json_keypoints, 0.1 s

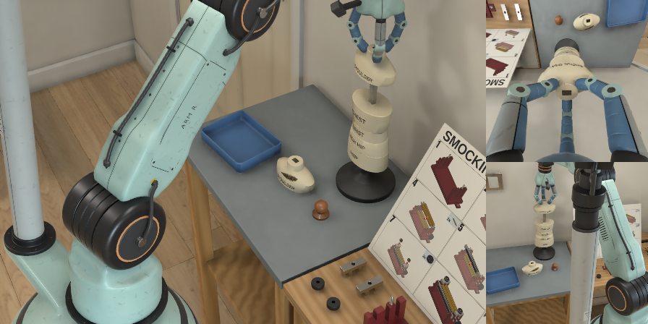R 588 52 348, 1 0 -100, 66 75 0, 30, tips 0 -23 146, 20 12 145, -19 11 146. Base. Camera -376 -808 1206, 44 60 -67, 78 -62 -4
{"arm": {"points": [587.3, 51.9, 467.5, 571.6, 33.2, 347.4, 604.6, 70.4, 347.6], "thumb": [0.0, -23.2, 145.7], "index": [19.8, 11.6, 145.4], "middle": [-19.5, 11.4, 145.5]}, "base": [0.0, 0.0, 0.000]}

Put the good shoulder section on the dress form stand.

{"arm": {"points": [586.8, 51.9, 462.4, 576.0, 38.8, 342.3, 599.2, 64.9, 342.5], "thumb": [0.0, -9.3, 139.8], "index": [2.9, 1.5, 136.5], "middle": [-2.7, 1.2, 136.6]}}
